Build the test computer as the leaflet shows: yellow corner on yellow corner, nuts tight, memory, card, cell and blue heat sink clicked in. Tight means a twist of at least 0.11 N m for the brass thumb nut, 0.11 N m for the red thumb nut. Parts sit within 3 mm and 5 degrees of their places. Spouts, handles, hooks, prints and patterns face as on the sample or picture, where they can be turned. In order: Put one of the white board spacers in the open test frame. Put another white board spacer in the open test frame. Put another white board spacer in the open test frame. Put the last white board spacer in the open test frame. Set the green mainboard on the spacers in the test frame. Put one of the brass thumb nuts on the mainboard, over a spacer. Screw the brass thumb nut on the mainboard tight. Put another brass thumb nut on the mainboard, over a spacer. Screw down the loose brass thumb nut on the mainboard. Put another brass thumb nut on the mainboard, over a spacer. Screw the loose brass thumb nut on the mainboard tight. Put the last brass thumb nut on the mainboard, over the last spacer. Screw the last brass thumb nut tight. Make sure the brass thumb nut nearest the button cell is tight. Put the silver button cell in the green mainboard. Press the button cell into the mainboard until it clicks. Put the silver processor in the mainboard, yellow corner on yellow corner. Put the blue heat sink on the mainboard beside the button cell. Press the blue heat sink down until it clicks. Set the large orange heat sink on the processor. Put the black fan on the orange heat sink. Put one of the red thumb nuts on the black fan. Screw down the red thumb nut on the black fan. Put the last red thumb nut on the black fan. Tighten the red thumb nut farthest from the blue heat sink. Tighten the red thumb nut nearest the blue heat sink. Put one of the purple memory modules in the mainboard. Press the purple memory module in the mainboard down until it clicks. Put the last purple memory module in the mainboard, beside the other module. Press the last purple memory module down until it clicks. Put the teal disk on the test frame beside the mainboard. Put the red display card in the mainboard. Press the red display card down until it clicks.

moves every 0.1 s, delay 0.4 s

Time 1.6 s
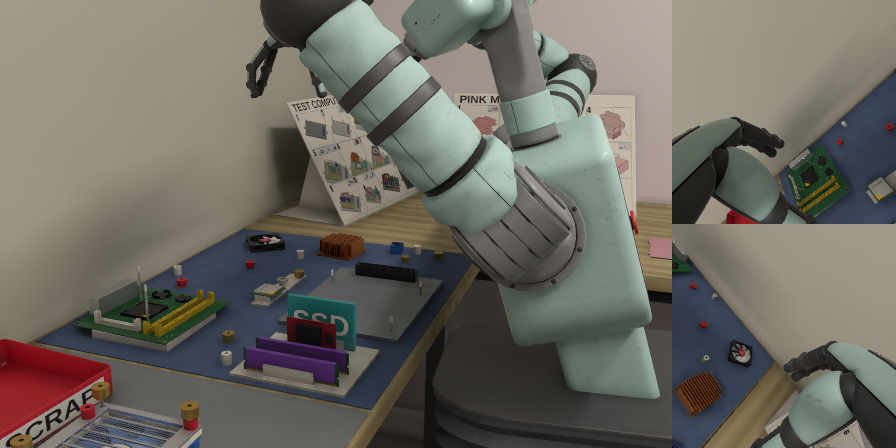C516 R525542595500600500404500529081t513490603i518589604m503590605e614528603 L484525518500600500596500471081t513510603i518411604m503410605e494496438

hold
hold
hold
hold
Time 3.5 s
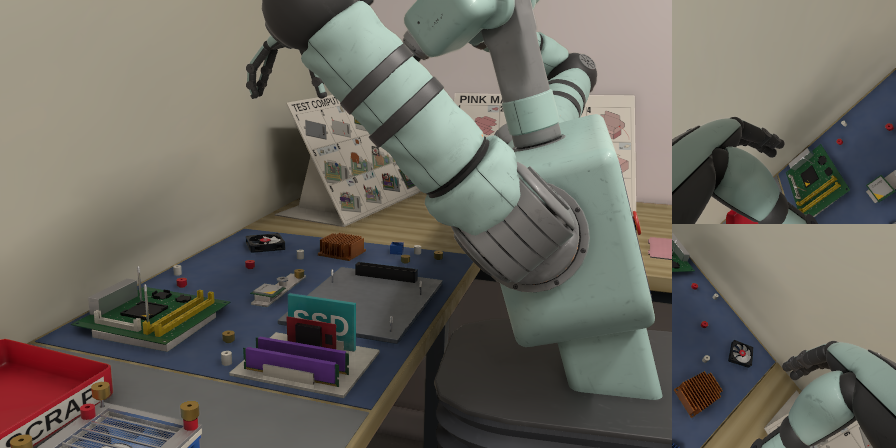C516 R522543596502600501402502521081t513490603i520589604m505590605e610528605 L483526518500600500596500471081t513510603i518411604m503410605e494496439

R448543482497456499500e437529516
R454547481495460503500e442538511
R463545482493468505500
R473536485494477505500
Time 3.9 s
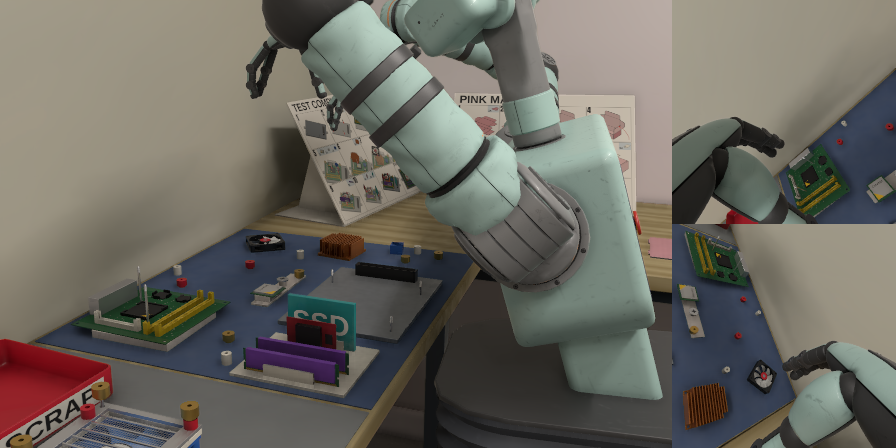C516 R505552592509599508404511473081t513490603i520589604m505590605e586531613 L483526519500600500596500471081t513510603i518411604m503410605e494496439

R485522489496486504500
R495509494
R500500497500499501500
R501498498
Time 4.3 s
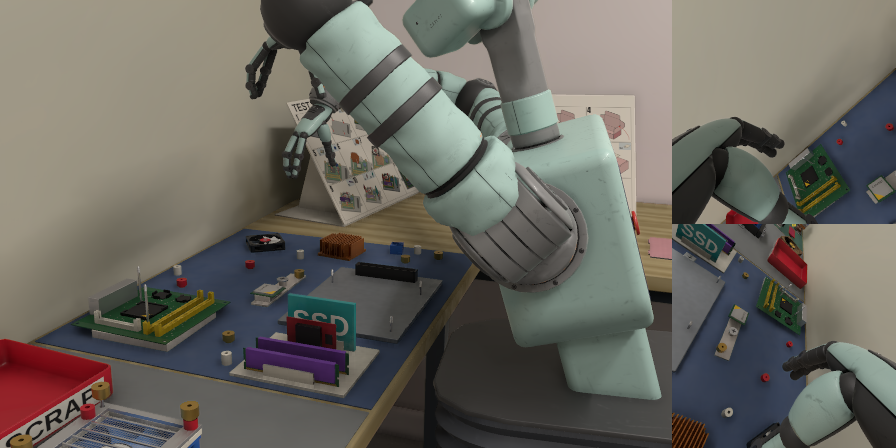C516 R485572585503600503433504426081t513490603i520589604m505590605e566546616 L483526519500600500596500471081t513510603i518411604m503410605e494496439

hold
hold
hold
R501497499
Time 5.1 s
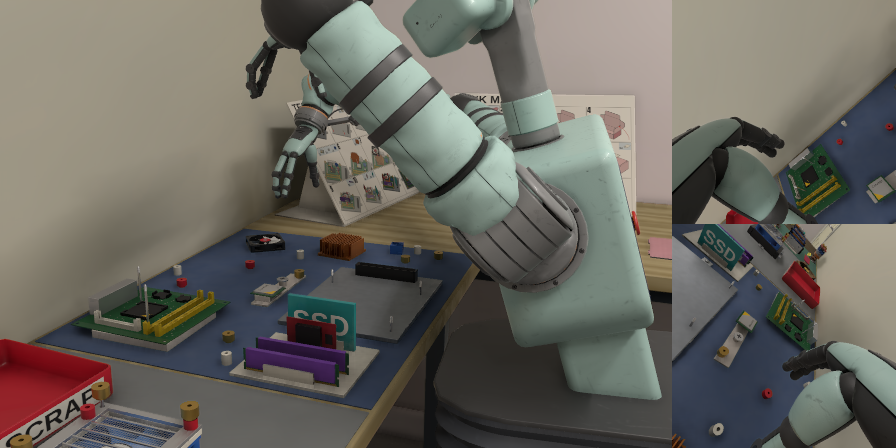C516 R482577583500600500440500420081t513490603i520589604m505590605e564548616 L483526519500600500596499471081t513510603i518411604m503410605e494496439

R500514499t500506501i500491501m500493500
R501524499t500511501i500486501m500488500
R501531499t500515501i500488500m500488500
R501534499t500513500i500490500m500488500
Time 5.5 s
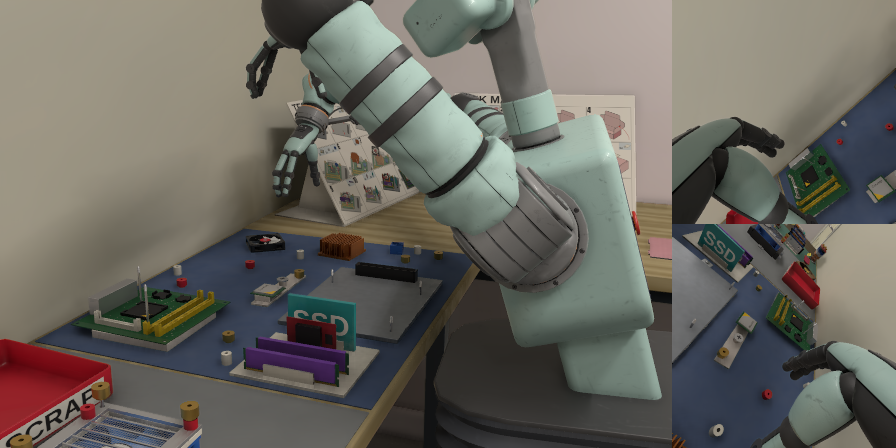C516 R483577583500600500440500420081t513490603i520589604m505590605e564548616 L483526519500600500596500471081t513510603i518411604m503410605e494496439

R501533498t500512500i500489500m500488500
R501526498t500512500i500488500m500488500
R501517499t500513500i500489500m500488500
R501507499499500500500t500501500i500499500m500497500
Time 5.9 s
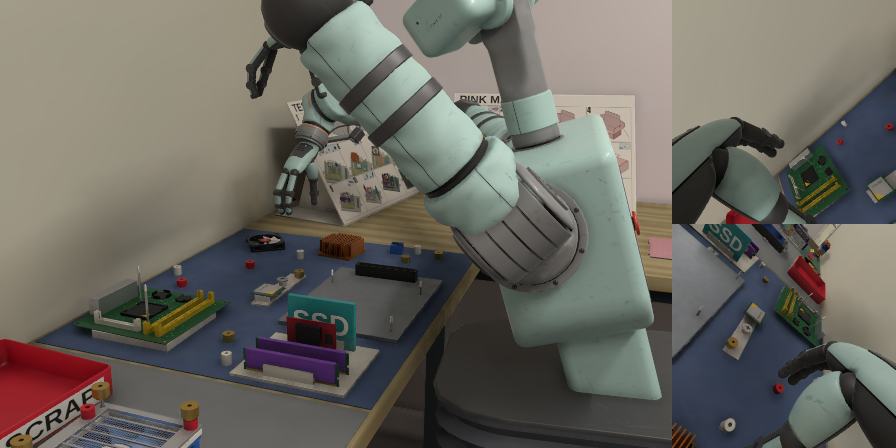C516 R483589583500600500440500420062t513502605i520575605m505578605e566554617 L483526519500600500596500471081t513510603i518411604m503410605e494496439

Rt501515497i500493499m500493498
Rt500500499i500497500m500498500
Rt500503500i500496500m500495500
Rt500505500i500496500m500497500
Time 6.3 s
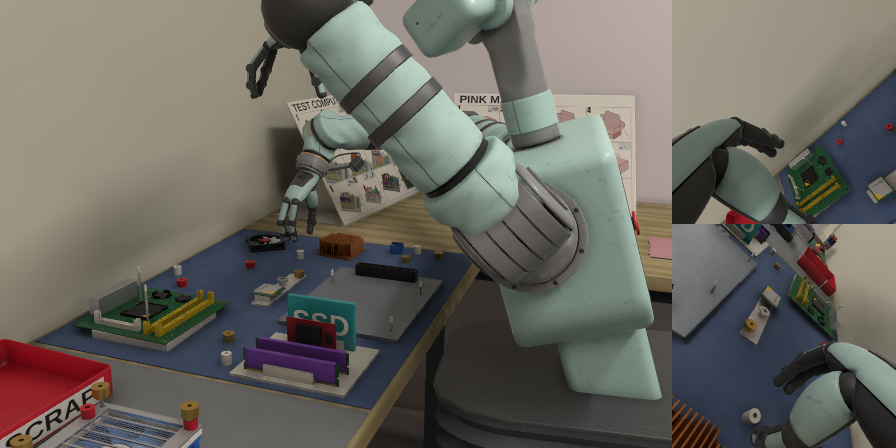C516 R483600582500600499440500420034t513516605i520562606m505563605e566558617 L483526519500600500596500471081t513510603i518411604m503410605e494496439

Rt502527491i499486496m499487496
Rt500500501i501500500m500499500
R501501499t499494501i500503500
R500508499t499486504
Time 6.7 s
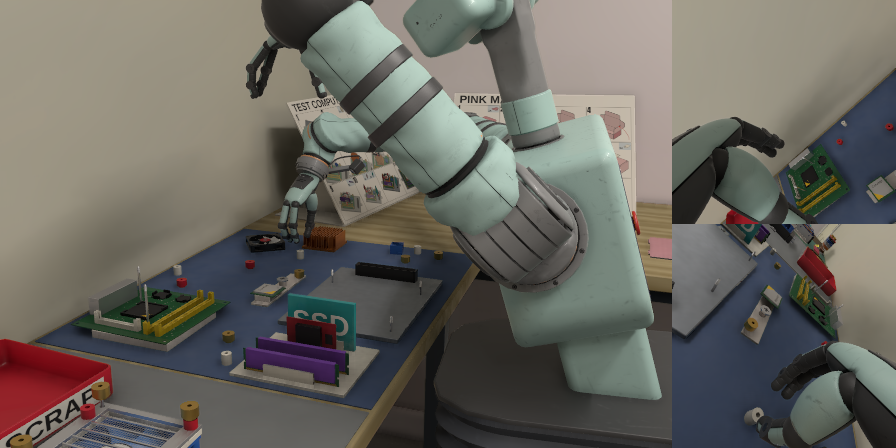C516 R483600582500600499440500420027t513520604i520558605m505559605e566558617 L483526519500600500596500471081t513510603i518411604m503410605e494496439

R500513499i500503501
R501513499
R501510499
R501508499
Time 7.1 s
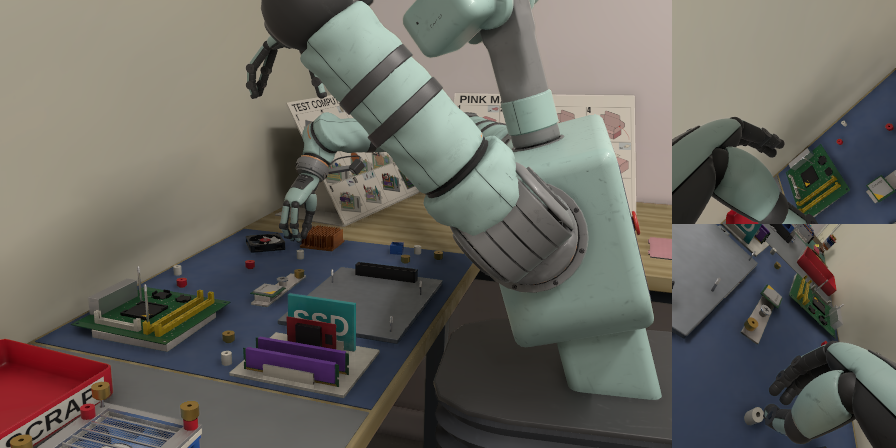C516 R483601582500600499440499420019t513525604i520556605m505557605e566559617 L483526519500600500596500471081t513510603i518411604m503410605e494496439

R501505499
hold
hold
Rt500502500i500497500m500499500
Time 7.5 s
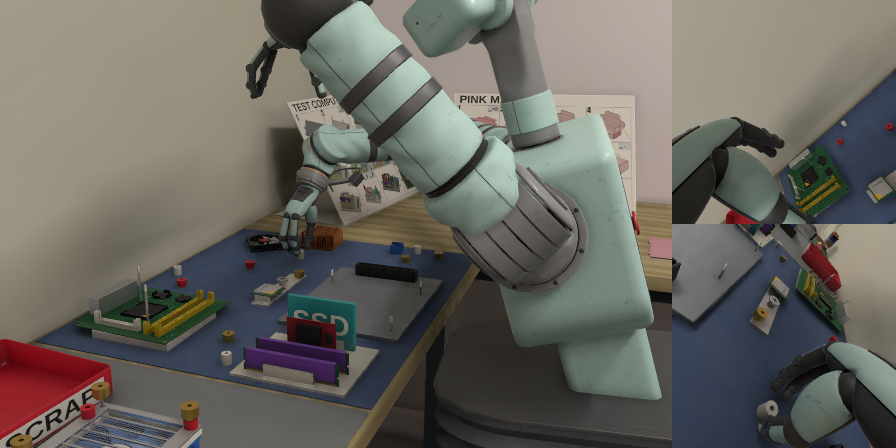C516 R483607583500600499440500420025t513521604i520558606m505558605e566561617 L483526519500600500596500471081t513510603i518411604m503410605e494496439

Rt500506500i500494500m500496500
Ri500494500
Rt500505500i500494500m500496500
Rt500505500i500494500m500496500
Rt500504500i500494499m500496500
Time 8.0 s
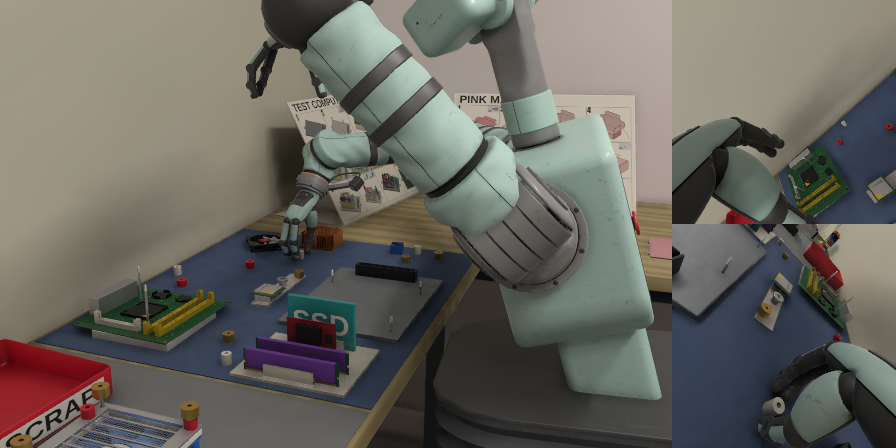C516 R483608583500600499440500420022t513522605i520556606m505557605e566562617 L483526519500600500596500471081t513510603i518411604m503410605e494496439

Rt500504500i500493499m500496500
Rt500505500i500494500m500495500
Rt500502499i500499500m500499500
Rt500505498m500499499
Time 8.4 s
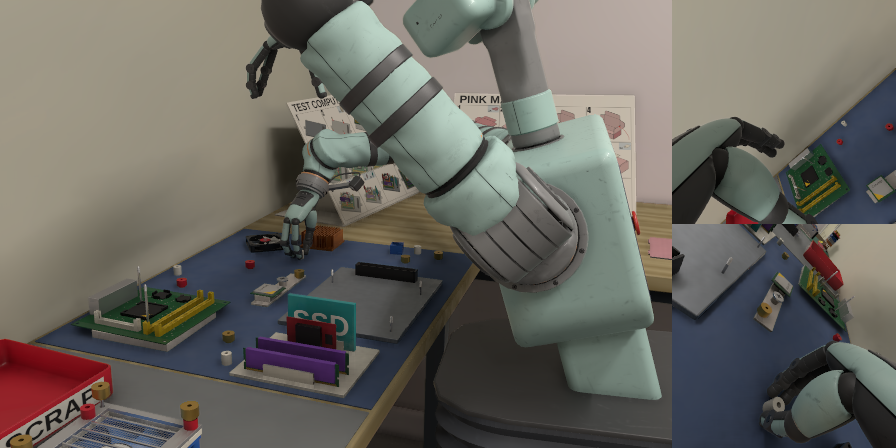C516 R483608583500600499440500420010t513528605i520548606m505552605e566561617 L483526519500600500596500471081t513510603i518411604m503410605e494496439

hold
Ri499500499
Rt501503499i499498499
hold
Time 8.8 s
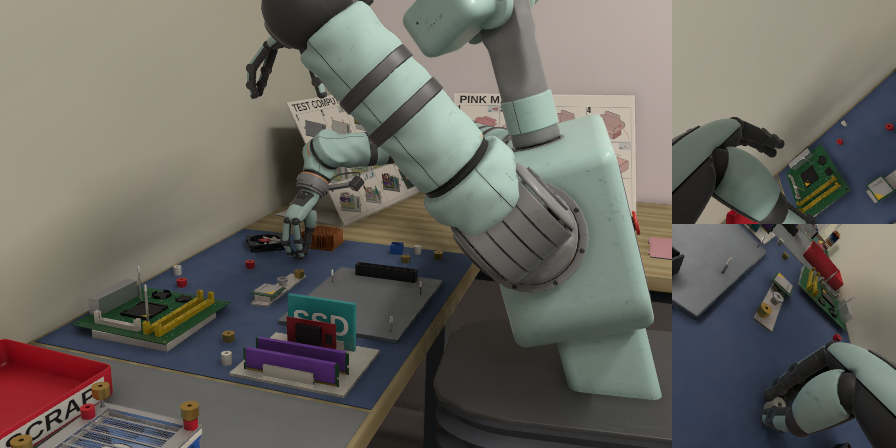C516 R483608583500600499440500420007t513529605i521545606m505551606e566561617 L483526519500600500596500471081t513510603i518411604m503410605e494496439

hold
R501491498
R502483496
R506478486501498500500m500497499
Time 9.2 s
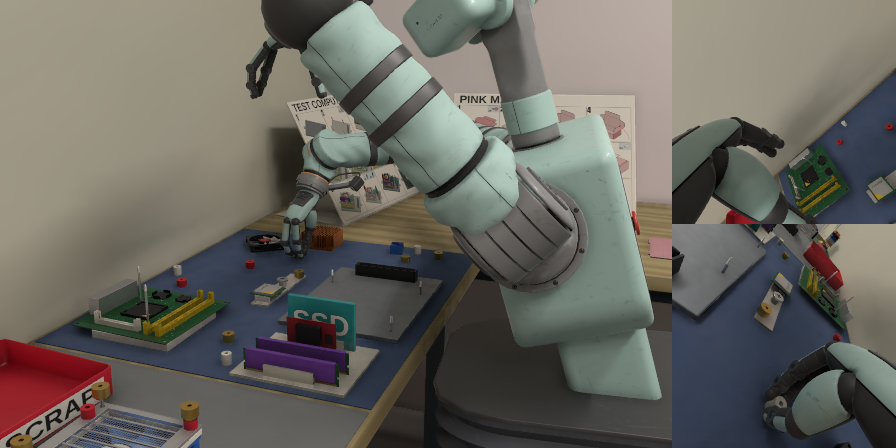C516 R483608583500600499440500420007t513530604i520547605m505552605e566561617 L483526519500600500596500471081t513510603i518411604m503410605e494496439

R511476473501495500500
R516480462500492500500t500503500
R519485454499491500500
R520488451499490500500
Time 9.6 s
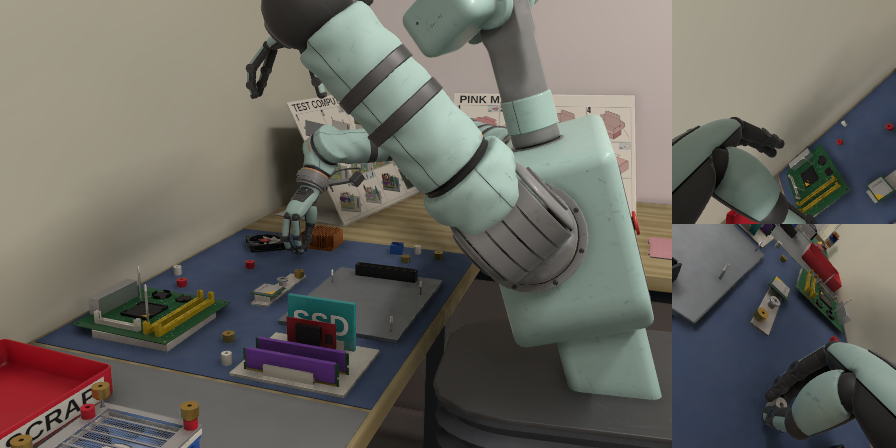C516 R483604581500600499440500420006t513530604i520546605m505552605e566559617 L483526519500600500596500471081t513510603i518411604m503410605e494496439

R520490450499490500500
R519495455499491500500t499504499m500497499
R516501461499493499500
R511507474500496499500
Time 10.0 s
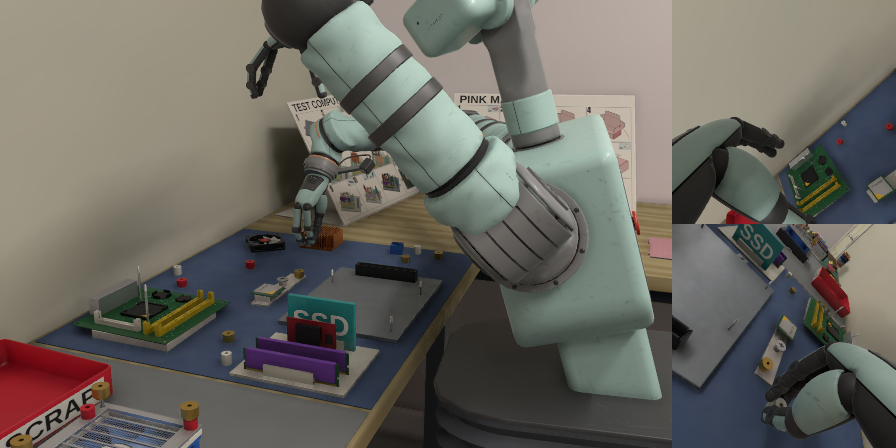C516 R492596561500600500452500413006t513530605i520545605m505551605e565556617 L483526519500600500596500471081t513510603i518411604m503410605e494496439

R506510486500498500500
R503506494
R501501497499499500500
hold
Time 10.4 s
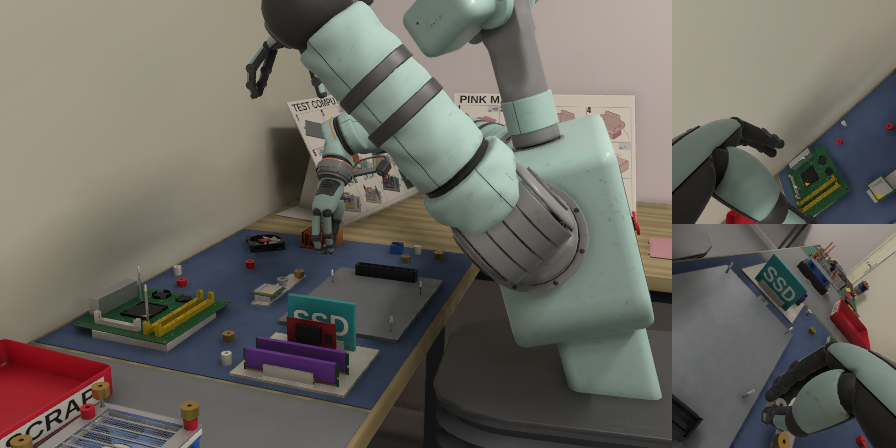C516 R498597545501600500461500408006t513530605i520545605m506551605e559559616 L483526518500600500596500471081t513510603i518411604m503410605e494496439

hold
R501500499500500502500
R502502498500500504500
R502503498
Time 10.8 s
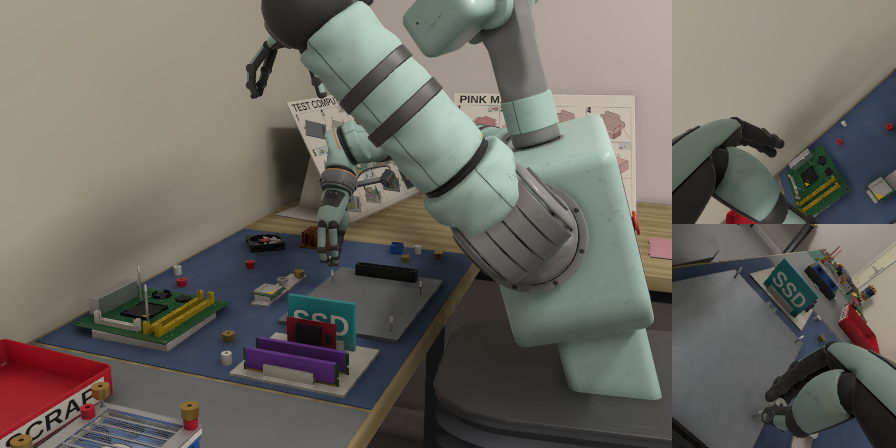C516 R499599544501600499462500408006t513530605i520545605m506551605e559560615 L483526519500600500596500471081t513510603i518411604m503410605e494496439

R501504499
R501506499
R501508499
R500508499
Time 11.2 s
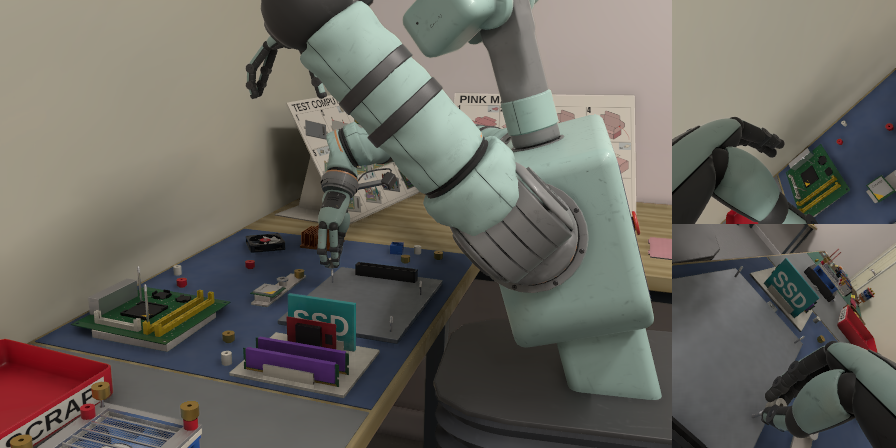C516 R499600544497600499462498407006t513530605i520545605m506551605e560561616 L483526519500600500596500471081t513510603i518411604m503410605e494496439

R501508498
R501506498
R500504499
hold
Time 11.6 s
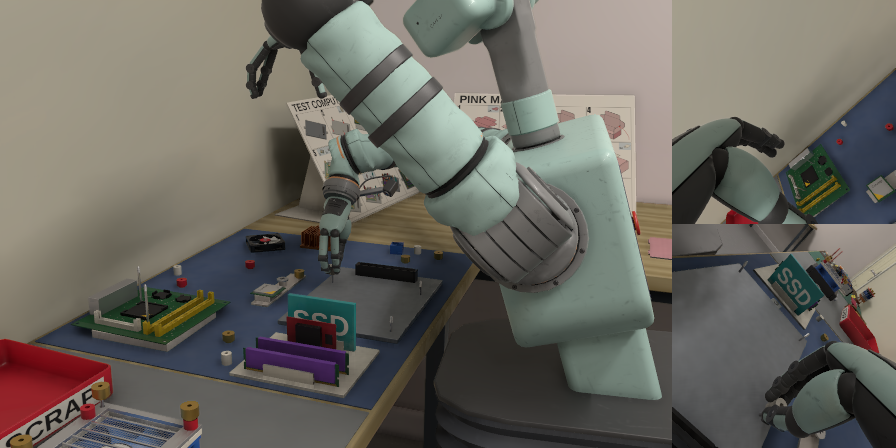C516 R499604544497600499462498407006t513530605i520545605m506551605e560563616 L483526519500600500596500471081t513510603i518411604m503410605e494496439

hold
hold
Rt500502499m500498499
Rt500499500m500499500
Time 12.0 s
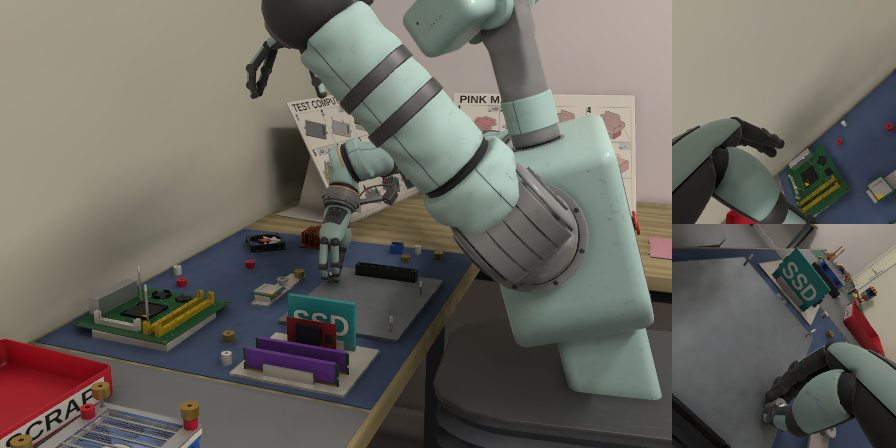C516 R499607544497600499462498407006t513530605i520545605m506551605e560564616 L483526519500600500596500471081t513510603i518411604m503410605e494496439

Ri500501500m500501500
Rt500498500i500502500m500502500
Rt500498500i500503500m500503500
Rt500497500i500504500m500504500
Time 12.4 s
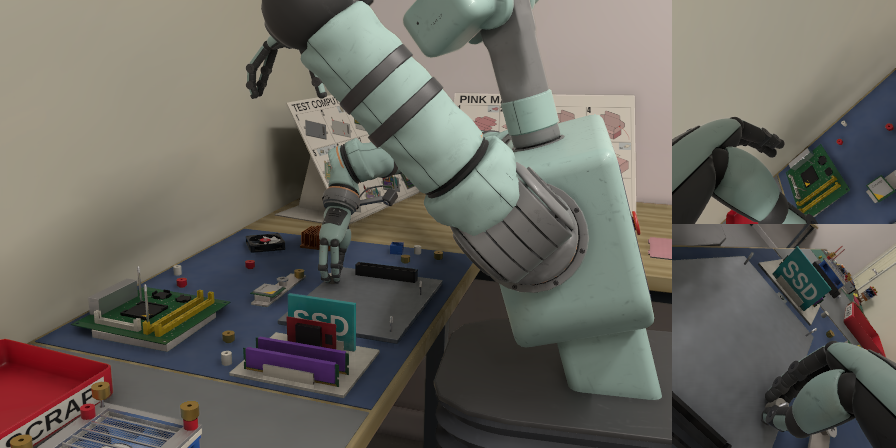C516 R499606544497600499462498407006t513529605i520545605m506551605e560564616 L483526519500600500596500471081t513510603i518411604m503410605e494496439

Rt500492500i500511500m500508500
Rm500506500
Rt500495500m500502500
hold
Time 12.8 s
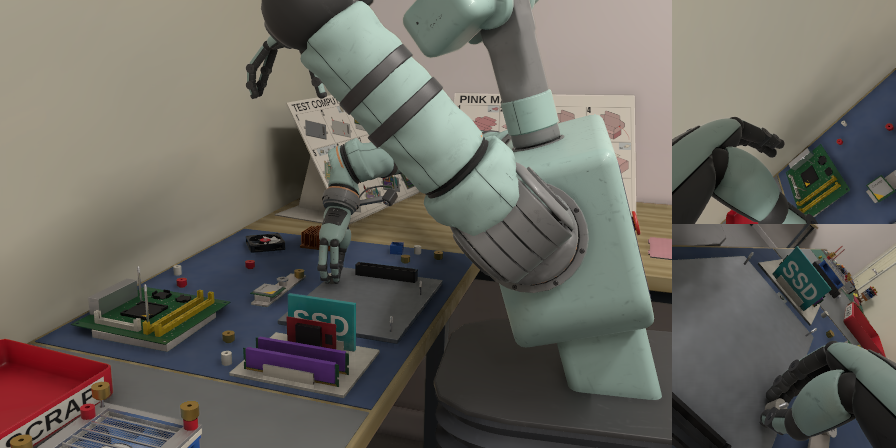C516 R499606544497600499462498407011t513527605i520548605m506554605e560564615 L483526519500600500596500471081t513510603i518411604m503410605e494496439

hold
hold
hold
hold
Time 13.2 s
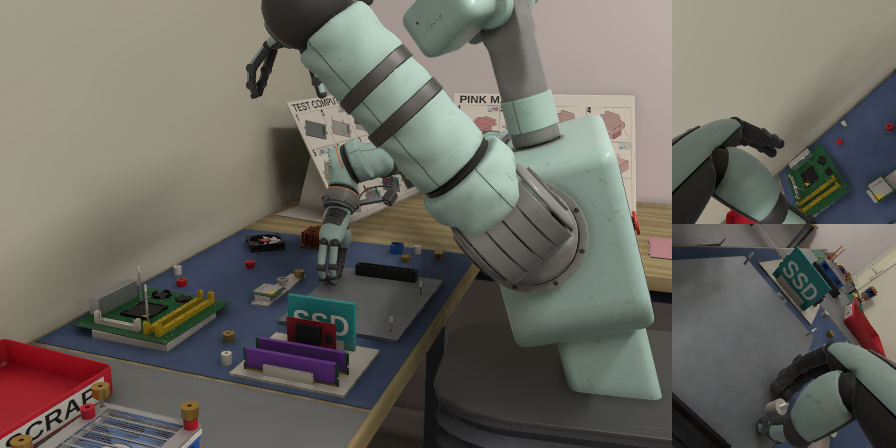C516 R499606544497600499462498407025t512520605i520557605m506558605e560564616 L483526519500600500596500471081t513510603i518411604m503410605e494496439

R501498499
hold
R501493499
R501484499
R493477500500502500500
R479474504500504500500
R464479508500506500500
R452488511500509499500
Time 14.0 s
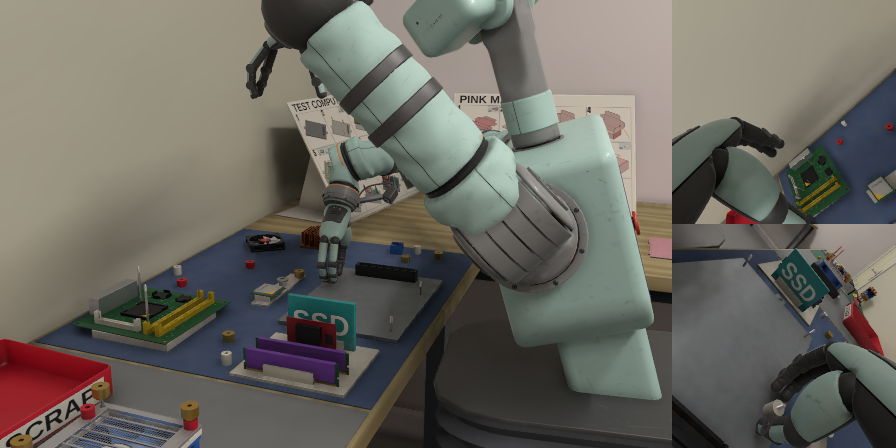C516 R499602544497600499462498408025t512520605i520557605m506558605e560563616 L483526519500600500596500471081t513510603i518411604m503410605e494496439

R445495512500512499500
R443498512500513500500
R444498513501514500500
R444498513501515500500
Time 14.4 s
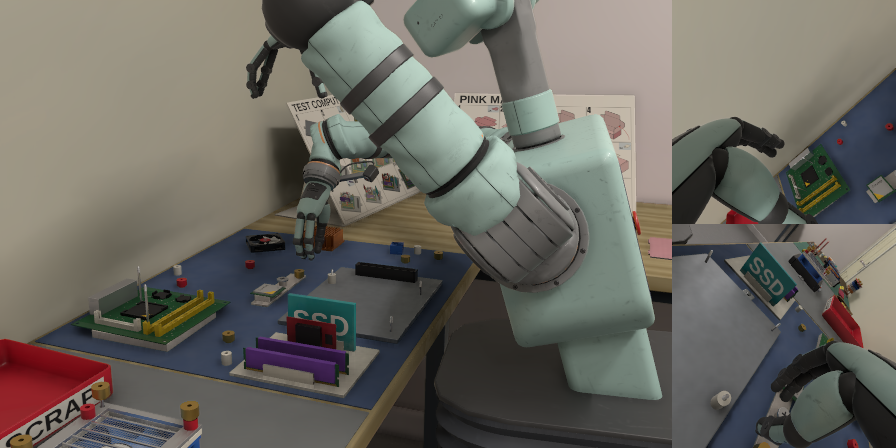C516 R481595548499600499451498413025t512520605i520557605m506558605e551561613 L483526519500600500596500471081t513510603i518411604m503410605e494496439

R444498512501515500500
R444498513501514501500
R446501512501512501500
R451505511501510501500
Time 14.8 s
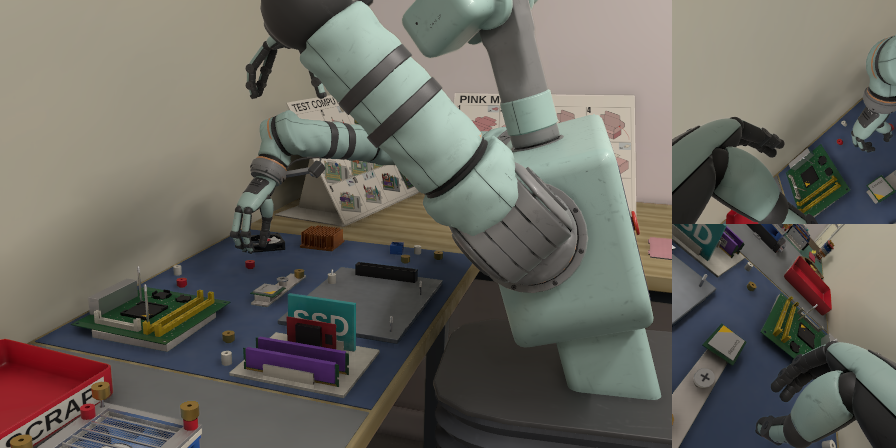C516 R458595553500600499436499423025t512520605i520557605m506558605e536563605 L483526519500600500596500471081t513510603i518411604m503410605e494496439

R463509508501507501500
R479514504501504501500
R491512502
hold
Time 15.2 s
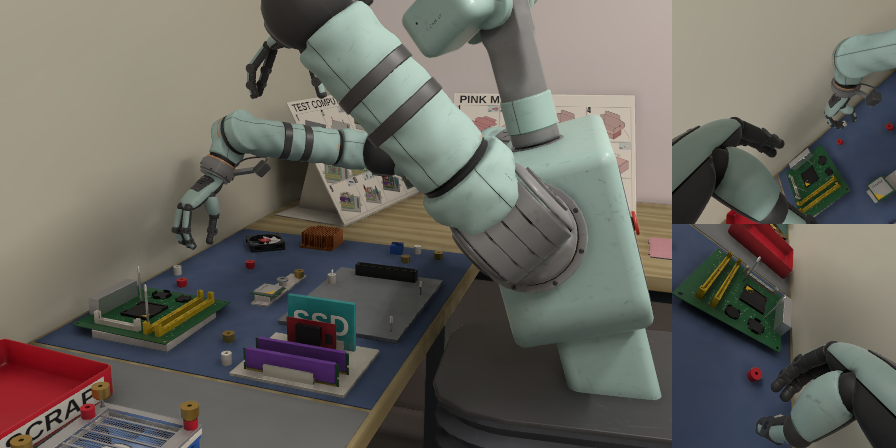C516 R434596559501600499423500436025t512520605i520557605m506558605e521562591 L483526519500600500596500471081t513510603i518411604m503410605e494496439

hold
hold
R501506499
R501513499
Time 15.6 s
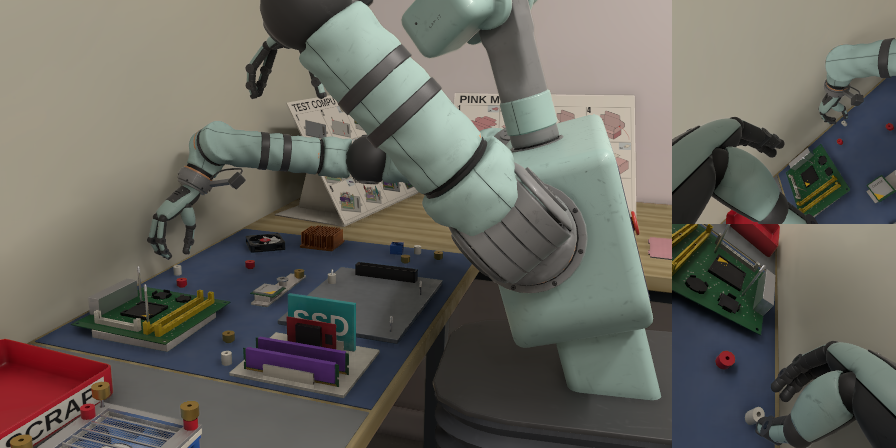C516 R428601561501600499421500438025t512520605i520557605m506558605e517564586 L483526518500600500596500471081t513510603i518411604m503410605e494496439

R501513500
R501511499
R502508498
R502505499
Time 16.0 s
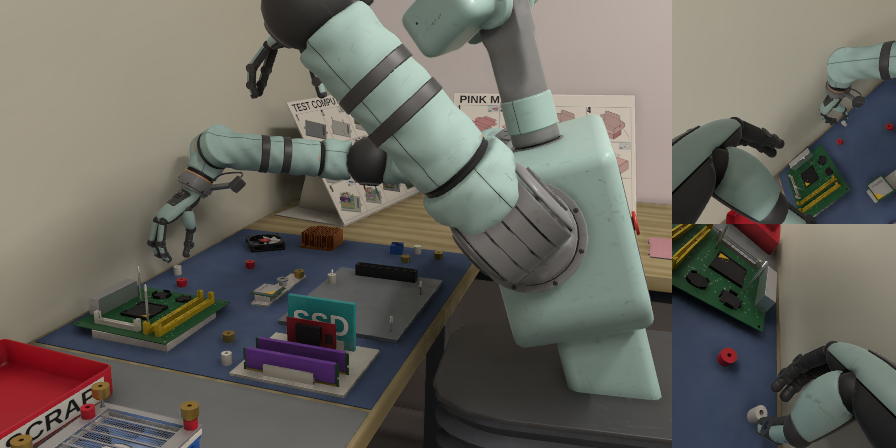C516 R428604561500600500421500438025t512520605i520557605m506558605e517566586 L483526518500600500596500471081t513510603i518411604m503410605e494496439

hold
R501499499
hold
hold
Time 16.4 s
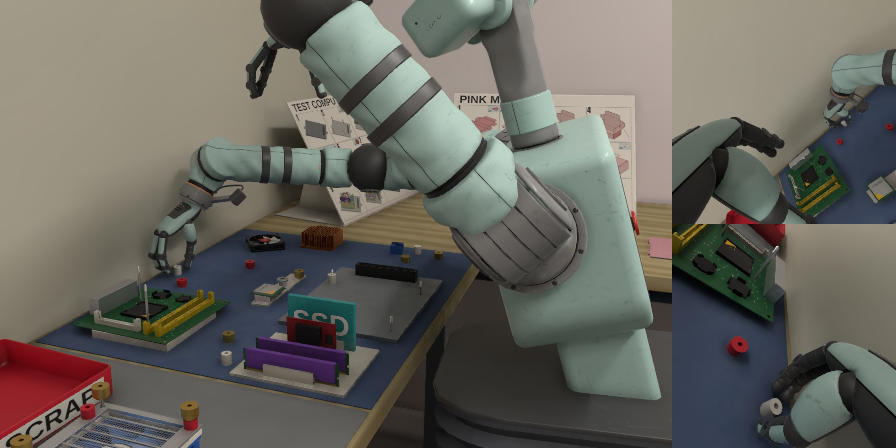C516 R428608561500600500421500438025t512520605i520557605m506558605e517568585 L483526518500600500596500471081t513510603i518411604m503410605e494496439

Rt500505499i500499500m500497500
Rt500507499i500497500m500495500
Rt500506500
Rt500504500i500497500m500495500
Rt500503500i500497500m500495500
Rt500504500i500497500m500495500
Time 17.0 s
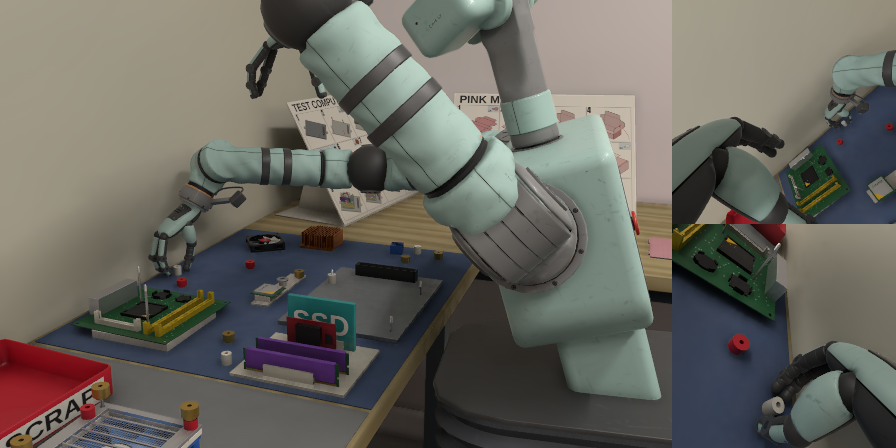C516 R428609561500600500421500438020t513523604i520557605m506556605e517568585 L483526518500600500596500471081t513510603i518411604m503410605e494496439

Rt500504500i500497500m500495500
Rt500499500i500497501m499500500
Ri500497501
Ri500496500m500501499
